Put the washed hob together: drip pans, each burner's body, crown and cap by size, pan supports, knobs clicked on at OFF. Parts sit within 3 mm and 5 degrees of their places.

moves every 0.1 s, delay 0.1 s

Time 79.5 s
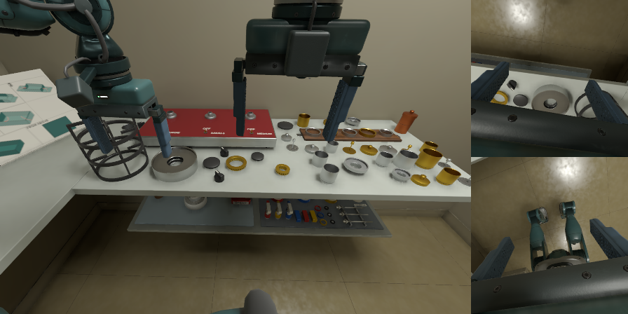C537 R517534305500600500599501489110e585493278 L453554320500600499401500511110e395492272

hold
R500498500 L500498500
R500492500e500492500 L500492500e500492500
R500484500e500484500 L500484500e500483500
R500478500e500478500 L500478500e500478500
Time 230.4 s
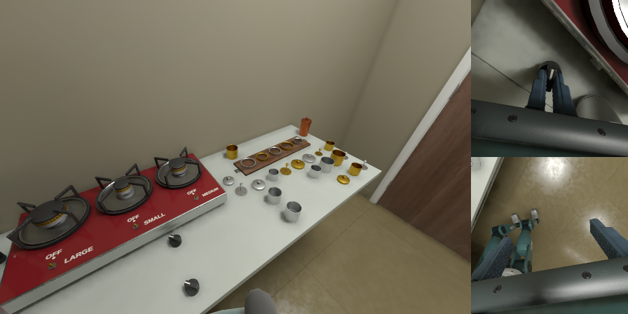C537 R608549297499600500599501489110e633528234 L328635309500600500590500457010e367550253

L510463497500484500500
L524461491500477500500
L539466486500474499500e499460471
L550476483500473499500e502463471
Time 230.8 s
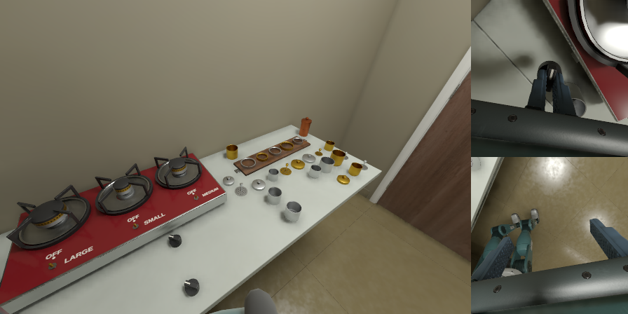C537 R608549297499600500599501489110e633528235 L336621306499600500598501481010e366538246

L556485483500472499500
L560492486500471499500
L562495490500471499500
L561498496500473499500
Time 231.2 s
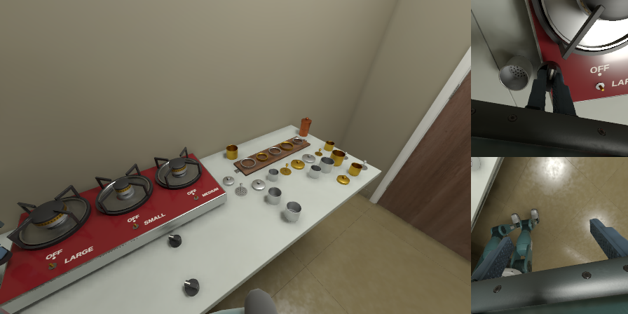C537 R608549297499600500599501489110e633528235 L360615300499600500597501522010e367524236

L557501500500474500500
L544506502500479500500
L529508502500485499500
L515506501500492499500
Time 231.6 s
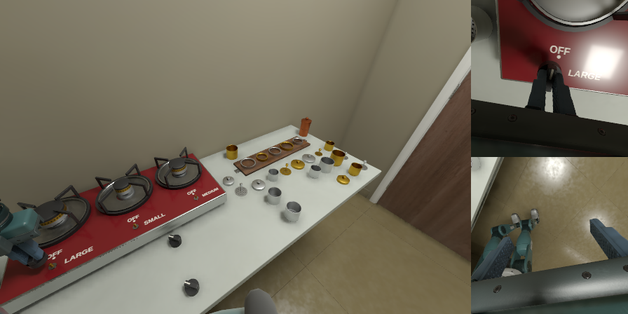C537 R608549297499600500599501489110e633528234 L382616300499600500583501555010e368523237

hold
hold
hold
L500505500
L500511500
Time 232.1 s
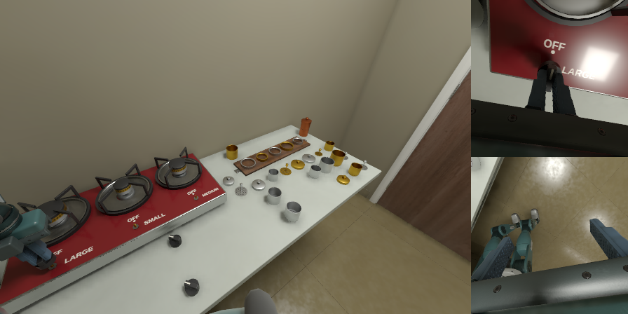C537 R608549297499600500599501489110e633528235 L383617300499600500582501557010e368524238

L500513499
L499511499
hold
hold
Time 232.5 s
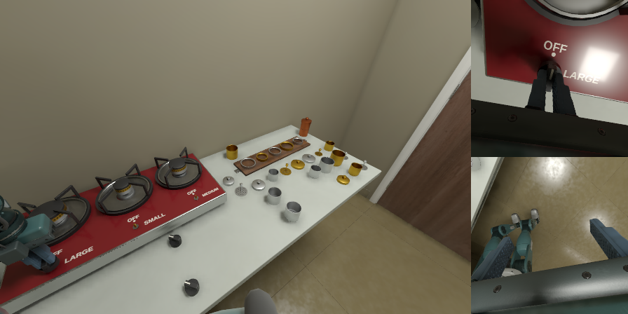C537 R608549297499600500599501489110e633528235 L383621300499600500582501557010e367526239

hold
L500507501
L500513501
L499516500
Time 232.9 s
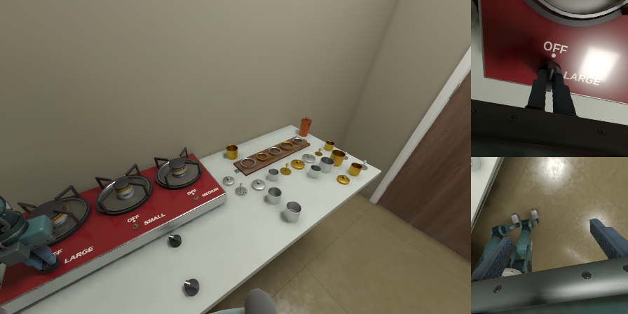C537 R608549297499600501599501489110e632528235 L383622300499600500582501557010e367527240

L499519500
L499520500
L499518500
L499511500
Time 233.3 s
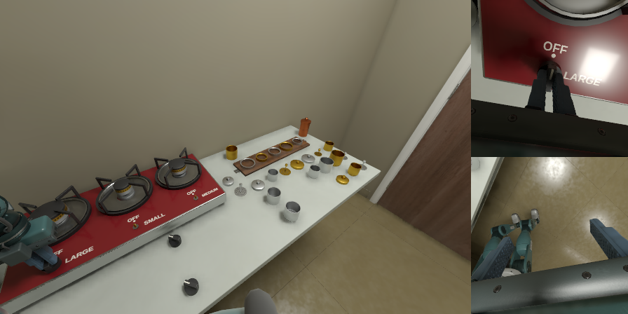C537 R608550297499600501599501489110e632528235 L382623301499600500582501557010e366527241

L499503500
L499500500
L499498501
hold
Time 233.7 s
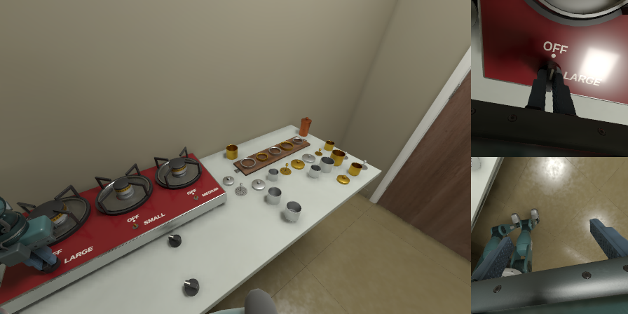C537 R608549297499600500599501489110e633528235 L383622299499600500582501557010e367526239

L499497501
hold
hold
L499498501499500500510
L499499501499500500507
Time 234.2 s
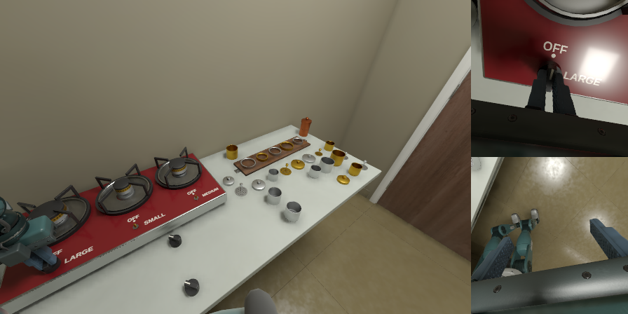C537 R608549297499600500599501489110e633528235 L383622300499600500582501557010e367526239

L500500500
hold
hold
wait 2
L500491500
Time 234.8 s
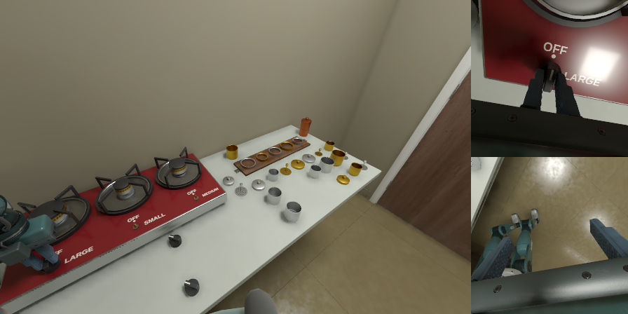C537 R608549297499600500599501489110e633528235 L383622300499600500582501557017e367526240

L502482500500500500508
L512481499500497500500
L524486498500494500500
L541493496500490500500
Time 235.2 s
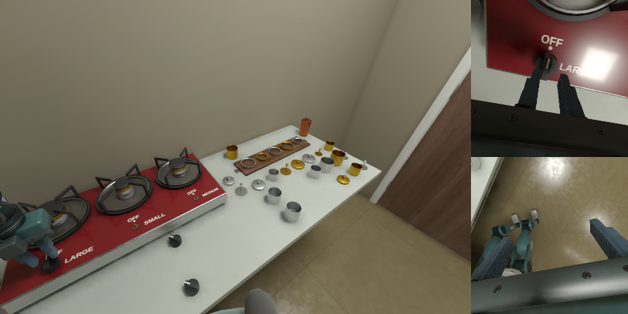C537 R608549297499600500599501489110e633528235 L388615299499600499580501560025e368523238

L554500496500488500500
L560504495500487500500
L560506496500486499500
L560508496500486499500
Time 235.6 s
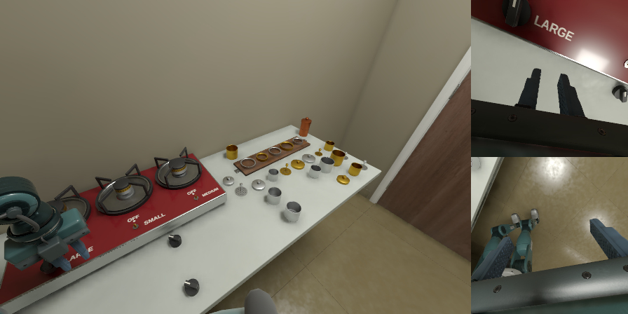C537 R608549297499600500599501489110e633528235 L409616298499600500569501572025e366530243

L561509495500486500500
L561508495500486500500
L561508495500486500500e525567542
L561509495500486500500
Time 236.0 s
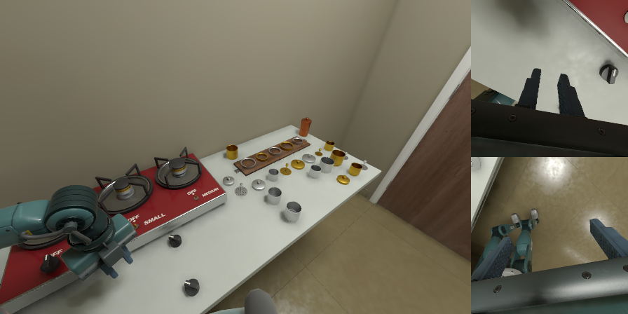C537 R608549297499600500599501489110e633528235 L435619296499600499553501585025e369557257

L560509496500487500500
L559510495500487499500
L556512495500487499500
L543513496500490500500
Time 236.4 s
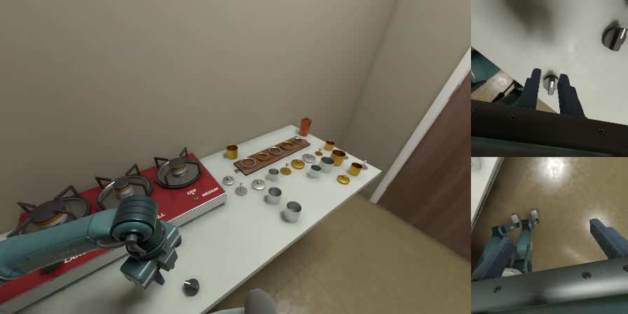C537 R608549297499600500599501489110e633528235 L463624293499600499533501594025e393586277

L528513497500493500500
L513508499
hold
hold
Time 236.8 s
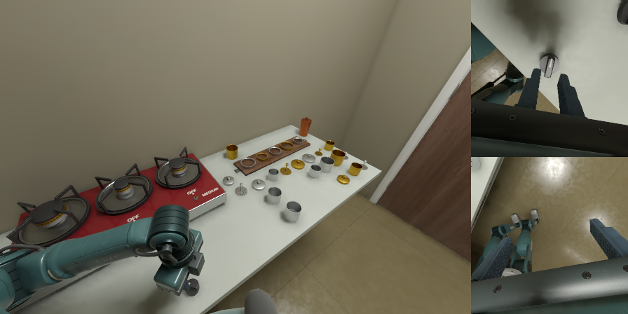C537 R608549297499600500599501489110e633528235 L470628293499600499527501596025e400592279

hold
L500513500
L500525499500501500500
L499526499500501500500
L500520500
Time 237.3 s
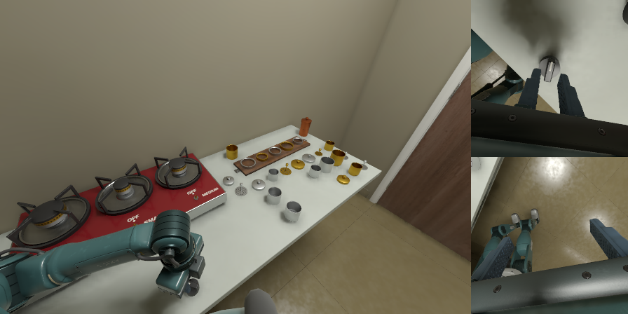C537 R608549297499600500599501489110e633528235 L470634293499600499528501596025e399593276

L500511500
L500504500
hold
L500500500500500500474
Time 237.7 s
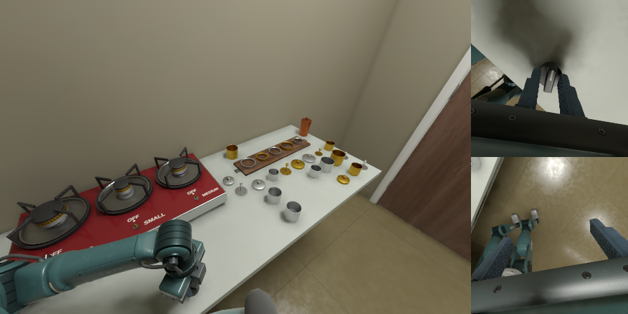C537 R608549297499600500599501489110e633528235 L470639293499600499528501596025e399593275

hold
hold
hold
hold
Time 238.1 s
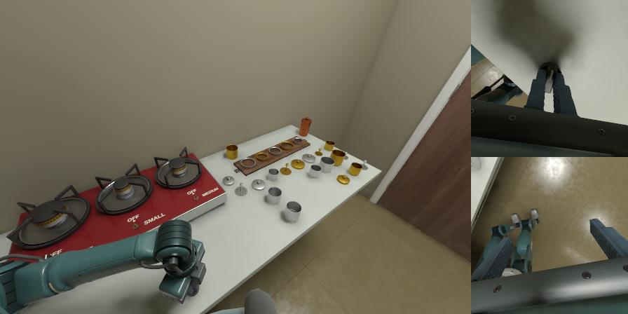C537 R608549297499600500599501489110e633528235 L470639293499600499528501596011e399594275

hold
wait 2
L500492500
L498484502500501500500
L486481511500506500500
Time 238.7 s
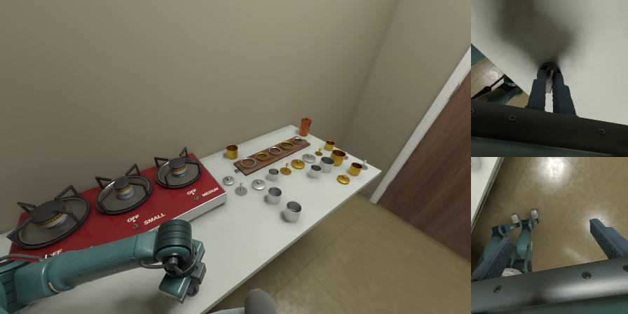C537 R608549297499600500599501489110e633528235 L470636293499600499528501596010e399593276

L473481520500511500500
L464479527500515500500
L461478529500517500500
L459478530500517500500
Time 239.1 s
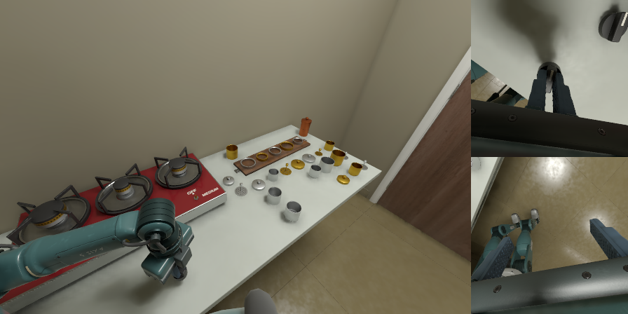C537 R608549297499600500599501489110e633528235 L461629300500600499542501591010e391584276

L459479531500517500500
L458480531500517500500
L458482531500517500500
L457486531500517500500
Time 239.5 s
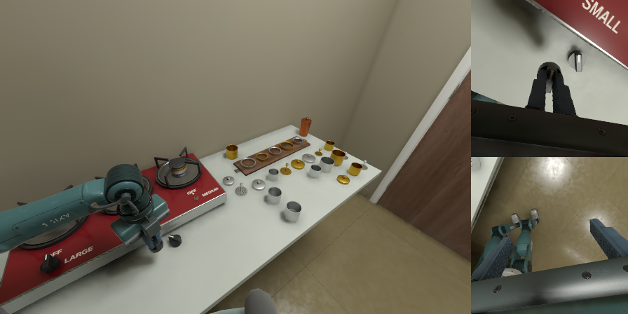C537 R608549297499600500599501489110e633528235 L443619313500600499563501578010e380571273

L459490531500517501500
L467499524501514501500
L478506516501510500500
L489506508500506500500
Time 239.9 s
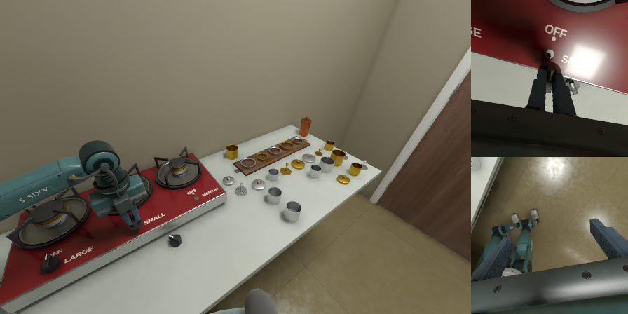C537 R608549297499600500599501489110e633528235 L426615325500600499579501561010e376564270

hold
hold
hold
hold
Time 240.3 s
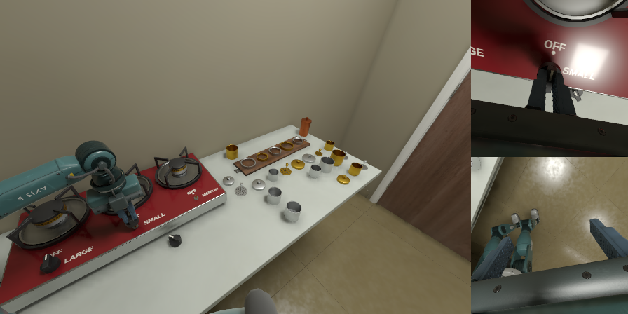C537 R608549297499600500599501489110e633528235 L423617327500600499582501557010e376564270

L500506500
L500511500
L500513500
L500511501
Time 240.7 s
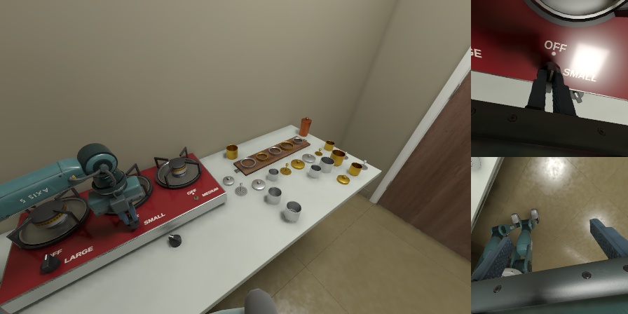C537 R608549297499600500599501489110e633528235 L423619327500600499582501557010e376565270

L500507500
hold
hold
hold
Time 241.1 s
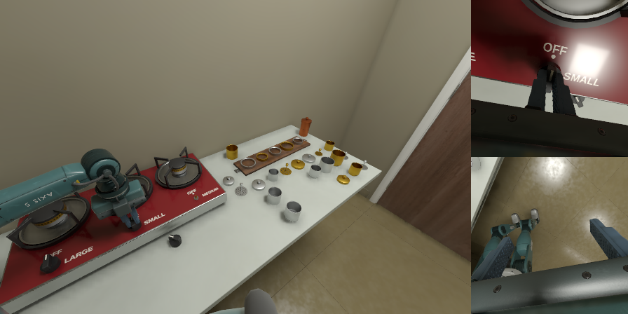C537 R608549297499600500599501489110e633528235 L424622327500600499582501557010e377566270

L500506500
L500512500
L499516500
L499520500
hold
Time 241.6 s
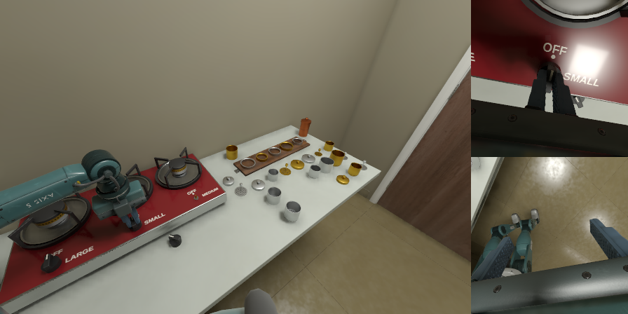C537 R608549297499600501599501489110e632528235 L423623328500600500582500557010e376567271

L499518500
L499511500
L499503500
L499500500
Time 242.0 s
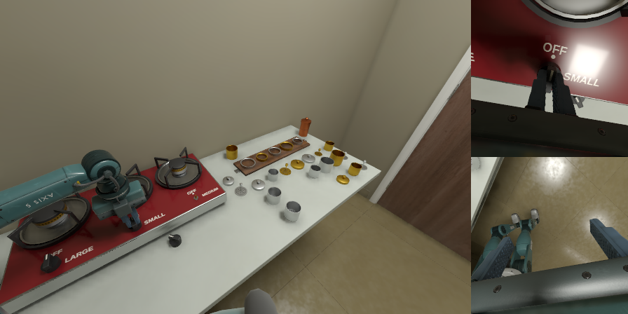C537 R608549297499600500599501489110e632528235 L423622328500600500582500557010e376566270

L499498500
hold
hold
L499499500500500500510
L499499500500500500507
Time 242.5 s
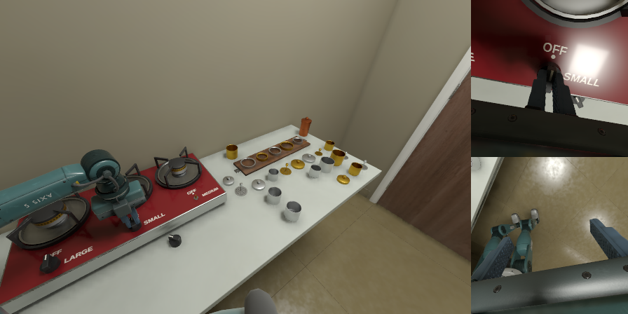C537 R608549297499600500599501489110e633528235 L424622327500600500582500557010e376566270

L500500500
hold
hold
hold
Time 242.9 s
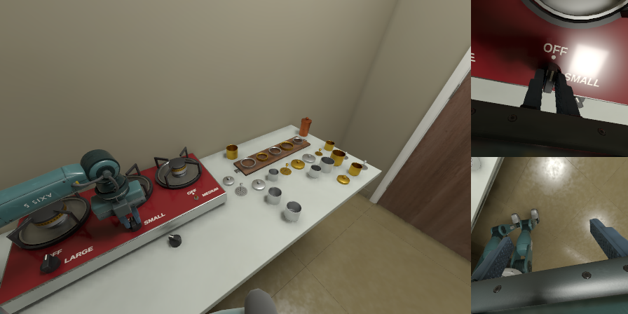C537 R608549297499600500599501489110e633528235 L423622327500600500582500557017e376566270

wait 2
L500491500
L502481500500498500508
L511479499500492500500e502495507
L524485497500485500500
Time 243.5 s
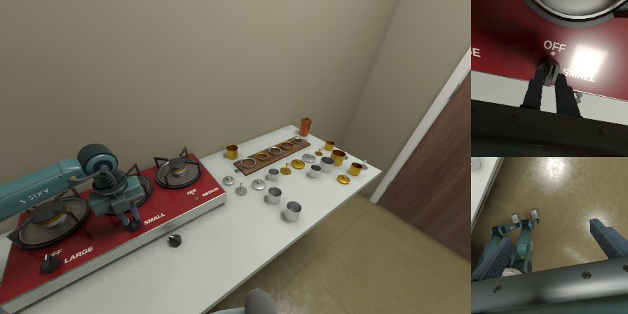C537 R608549297499600500599501489110e633528235 L425616327500600500579500561025e377565271

L541497494499477500500
L553509492499471500500
L552522493500469500500
L542532495500470500500
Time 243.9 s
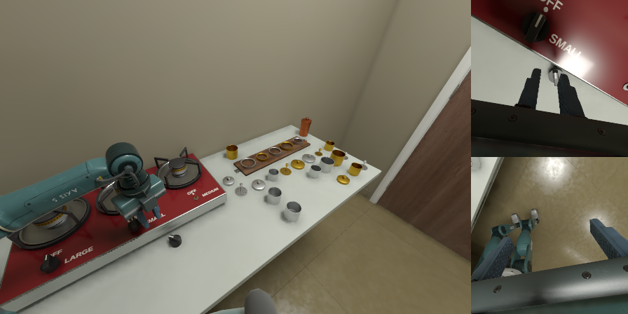C537 R608549297499600500599501489110e633528234 L442618325500600499555501583025e383571278

L525533496500476500500
L511526498500484500500
L502514499500492500500
hold
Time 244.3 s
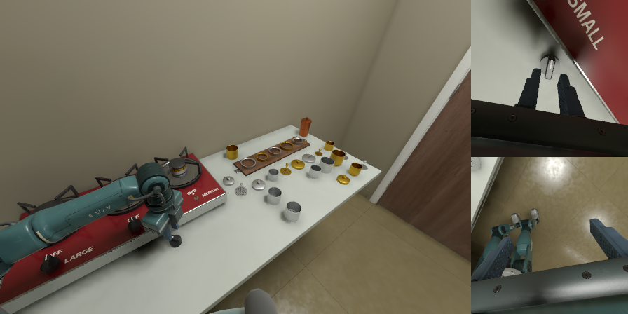C537 R608549297499600500599501489110e633528235 L452631323499600499526501596025e392581281

hold
hold
L500509501
L500518501
L501520500
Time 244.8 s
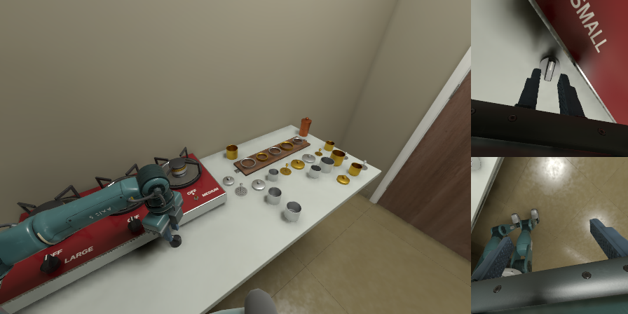C537 R608549297499600500599501489110e633528235 L451632324499600499526501596025e392581280

L501516500
L500510500
hold
hold
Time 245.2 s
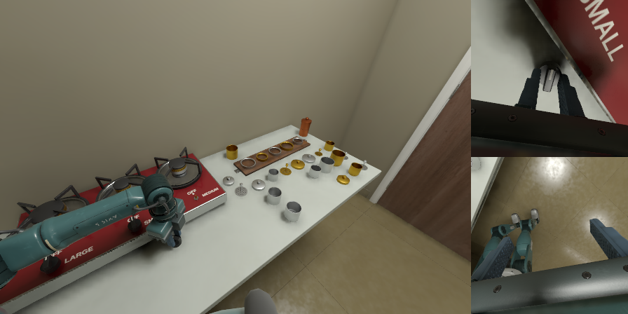C537 R608549297499600500599501489110e633528235 L452639324499600499526501596025e393584279

L500499500501500499474
hold
L499500500500500500500
hold
